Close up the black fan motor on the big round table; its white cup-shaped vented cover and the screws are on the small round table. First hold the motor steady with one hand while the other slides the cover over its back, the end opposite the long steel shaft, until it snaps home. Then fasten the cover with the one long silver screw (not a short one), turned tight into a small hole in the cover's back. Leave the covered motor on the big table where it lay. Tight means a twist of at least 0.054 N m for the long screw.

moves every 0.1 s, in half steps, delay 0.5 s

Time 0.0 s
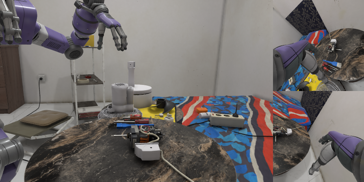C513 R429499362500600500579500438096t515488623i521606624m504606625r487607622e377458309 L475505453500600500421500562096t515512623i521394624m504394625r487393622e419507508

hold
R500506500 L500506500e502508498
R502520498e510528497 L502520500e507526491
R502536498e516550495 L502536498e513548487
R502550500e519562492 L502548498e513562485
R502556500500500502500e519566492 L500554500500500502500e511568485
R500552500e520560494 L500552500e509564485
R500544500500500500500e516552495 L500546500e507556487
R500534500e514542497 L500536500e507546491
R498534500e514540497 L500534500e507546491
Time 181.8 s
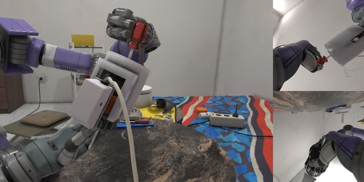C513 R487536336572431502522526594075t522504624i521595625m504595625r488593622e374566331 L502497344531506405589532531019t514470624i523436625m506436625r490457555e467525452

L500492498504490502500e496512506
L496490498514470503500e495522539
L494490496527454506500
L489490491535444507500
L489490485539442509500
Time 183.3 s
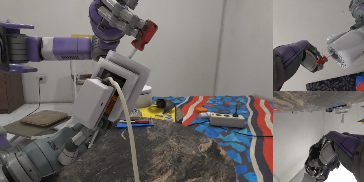C513 R487536336572430502522526594075t522504624i521595625m504595625r487593622e374566331 L505496339573557462541508591019t516471624i523436625m506437624r490457555e470505445

hold
hold
hold
hold
L488492505500486476500
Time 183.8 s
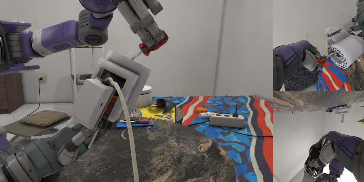C513 R487536336572431502522526594075t522504624i521595625m504595625r487593622e374566331 L509498339560579516498481598019t516471624i523436625m506437624r490457555e467489418

L477488510500470454500t500485496
L471488510500466448500e498486504
L472492506500468452500
L476496502501476464500
L484498499500484476500
L492500501501492490500
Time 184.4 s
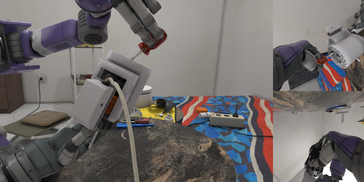C513 R487536336572431502522526594075t522504624i521595625m504595625r487593622e374566331 L508497340567571522488481597019t516471624i523436625m506437624r490457555e466488418

L496502500
L498504500
L498504500
L496504500
L496504500
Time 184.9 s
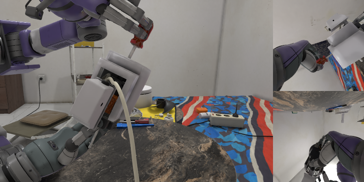C513 R487536336572431502522526594075t522504624i521595625m504595625r487593622e374566331 L503495342580545539461490592019t515470624i523436625m506437624r490457555e465486416

L498504500
hold
hold
Rt499559482r501491500 L500498500
L502494500
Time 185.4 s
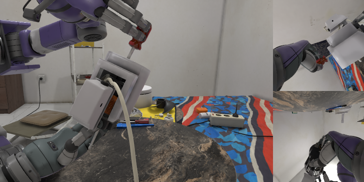C513 R487536336572431502522526594075t522504624i521595625m504595625r487593622e374566331 L502496342580545540461489591019t514470624i523436625m506437624r490457555e465486416

L502492502
L502492502
Lt503485496i500508498
hold
hold
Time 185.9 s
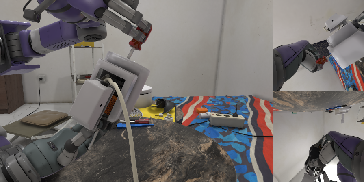C513 R487536336572430503522526594075t523504624i521595625m504594625r487593622e374566331 L502496342580545540461489591019t514470624i523436625m506436624r490457555e465487416

L498498500496498494500
L496498500491498493500
L498500500494498495500
L498502500
L498504498
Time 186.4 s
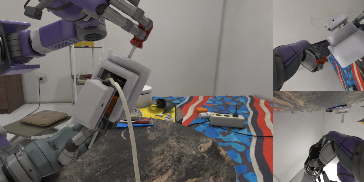C513 R487536336572431502522526594075t523504624i521595625m504594625r487593622e374566331 L503495342580545540461489591019t515470624i524436625m506436624r490457555e465486416

L498504498
hold
L498502500
hold
hold
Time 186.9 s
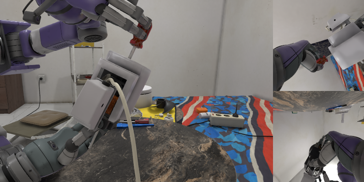C513 R487536336572431502522526594075t523504624i521595625m504594625r487593622e374566331 L503495342581544539459494591019t515470624i524436625m507436624r490457555e465487416

L496500504492518499500
L495500508486536495500
Rt497559482m501480498 L497502512481544493500e521528589
L497504508481546493500e516530593
L497504510479550494500e510538598
L499504510479552492500e502538600
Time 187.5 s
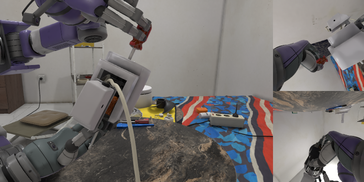C513 R487536336572431502522526594075t524504624i521595625m504594625r487593622e374566331 L502496341582544537461495592019t515470624i524436625m507436624r490457555e466487416

L499506512477556492500
L499508512477558492500
L501510510477560492500t504485496
L503510510477560492500
L501506508484544495500
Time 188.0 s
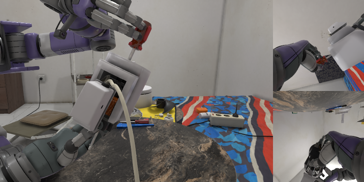C513 R487536336572431502522526594075t524504624i521595625m504594625r487593622e374566331 L502496342591541491503514599019t514470624i524436625m506436624r490457555e470495439

L504502504488524497500
Rt496559482e504500500 L502502498492514499500t506485496m499506498e490442505
L504504502494514498500e486424501
L506502505494512498500e490450499
L504504506496514498500e498484496
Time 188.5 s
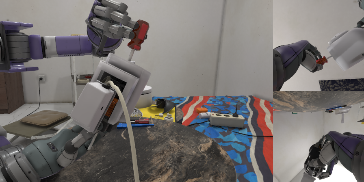C513 R487537336572431502522526594075t524504624i521595625m505594625r488593622e374566331 L501497343575527439554530579019t513471624i524437625m506436624r490457555e467502462

L502506502498514498500
L502504500496518498500e503500492
L504504502488530495500
L508506503483544493500e518528468
L510508503481550491500e524538452
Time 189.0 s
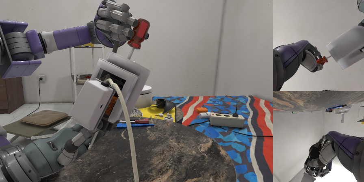C513 R487536336572431502522526594075t524504624i521595625m505594625r488593622e374566331 L502496343566519427565535568019t514471624i524437625m506436624r490457555e464489465

Re502498500 L510510503481548493500e523540438
L508508501481546493500
L506506500485540493500
L504502500492526495500t505484495i498509497
L504496500
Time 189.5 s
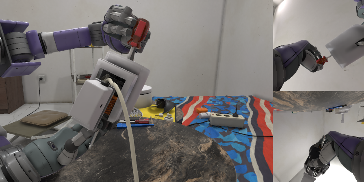C513 R487536336572431502522526594075t524504624i521595625m505594625r488593622e374566331 L502496344543508410582537543019t515471624i524437625m506437624r490457555e465491461

L504490500
L502488500502496500500
L500488498508480503500
L494490495518462505500
L489492491533448505500t501485495m500504498e479474586
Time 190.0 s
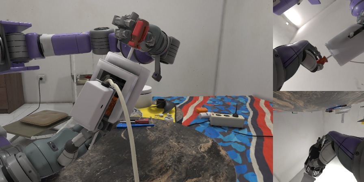C513 R487536336572431502522526594075t524504624i521595625m505594625r488593622e374566331 L503497344511495401593536508019t515471624i524437625m506437624r490457555e470499444

L489494489539444507500e478474570
L494490495527458506500e485476537
L498492496516474503500e491478515
L500496496512484503500e493478507
L498496496510486503500
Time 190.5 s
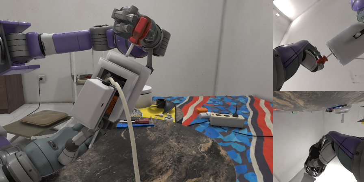C513 R487536336572430502522526594075t523504624i521595625m505594625r487593622e374566331 L503495343529505405589536529019t517471624i524436625m506437624r490457555e469496452

L498498496510486503500
L500498496512486503500t501485496e494474496
L500500496512488503500
L500500496510488503500
L498498494510486503500
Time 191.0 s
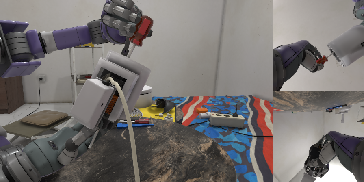C513 R487536336572430502522526594075t523504624i521595625m505594625r487593622e374566331 L503494342555525421573531561019t517470624i524436625m506437624r490457555e465489461

L498496494510486503500
Rt495559482 L498496496510486503500e503502492
L500498496515482507500e505500486
L505498494519476511500e504488474
L507498491521472510500e501478468
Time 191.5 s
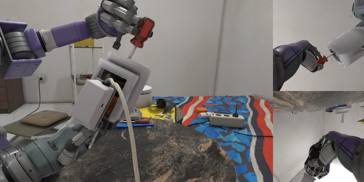C513 R487536336572431502522526594075t523504624i521595625m505594625r487593622e374566331 L504495341564535431564526572019t516471624i524436625m506437624r490457555e464484461

L507498491523470510500t500485495e501476460
L507498491523472510500e500478456
L507500489525468514500e501480444
Rt498559482 L513502489532458523500e503484415
L517504489538450529500e499488392
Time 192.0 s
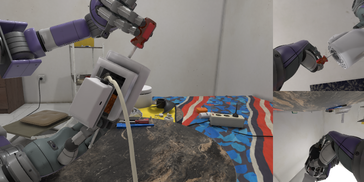C513 R487536336572431502522526594076t521504624i521595625m505595625r487594622e374566331 L504495340571548449549518585019t516471624i524436625m506437624r490457555e464482457

L515508491536452529500e495498388
L512508495526462524500e493506408
L508506499513478513500t503486496m500506498e494504450
Le499502484
hold
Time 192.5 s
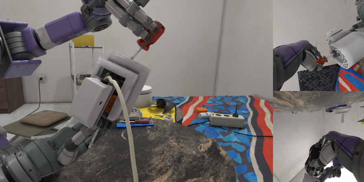C513 R487536336572431502522526594076t522504624i521595625m505595625r487594622e374566331 L508496339572568489517498599019t514470624i524436625m506436624r490457555e465477442

Rt499559482 L498500500
L498500500500500500500
hold
L496498502502496494500
L485492509502478476500e502504500
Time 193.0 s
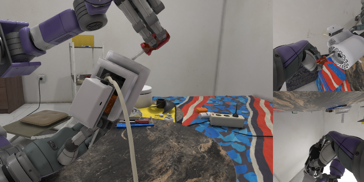C513 R487536336572431502522526594076t522504624i521595625m505595625r487594622e374566331 L510498339561577516495483598019t515470624i524436625m506436624r490457555e464477423

L477490510503466462500e510536479
L474490506503466460500e516576455
Re502498502 L480494504503470464500e509586443
L482496503503472468500e500568446
L482498501504478474500e494544456
L486500499503486482500e493524468
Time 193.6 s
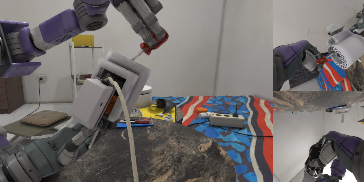C513 R487536336572431502522526594075t522504624i521595625m505595625r487594622e374566331 L508497340566572522487483598019t515470624i524436625m506436624r490457555e464478423

L492502499503492492500e497516486
Rt500559482 L496502500
L498502500
L498500500
L498502500
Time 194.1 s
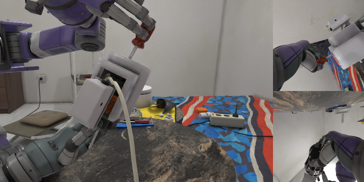C513 R487536336572431502522526594075t522504624i521595625m505595625r487594622e374566331 L504495342577549542457490590019t515470624i524436625m506436624r490457555e466495411

L498504500496508498500
L496502504490524497500
L497500508484538495500
L497502510481546493500
L497504510481550491500
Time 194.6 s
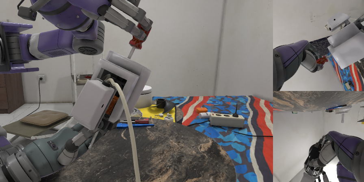C513 R487536336572431502522526594075t524504624i521595625m505594625r487593622e374567331 L502495342577545545454490588019t515470624i524436625m506436624r490457555e465497409

Rt497559482i499461497m500480498r500491500 L497504512479552492500
L497504512479554494500
L499506512477558492500e494556601
L501508510475560492500
L501508512477560492500
